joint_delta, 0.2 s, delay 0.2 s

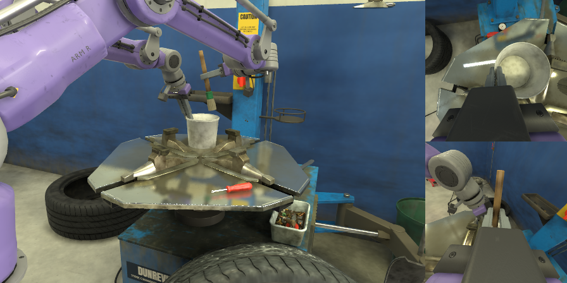R joints 18 50 98 78 82 -102, 702 -175 451, 39 88 -26, 92 -38 10, 14. L joints -20 59 92 -10 53 20, 746 -89 295, 50 -8 -86, -7 -100 5, 3. Torso joints 278. Camera -224 -559 519, 89 35 -28, 37 -93 2

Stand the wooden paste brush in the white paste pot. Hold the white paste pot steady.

R471589607631431538486 L498504497490503504497
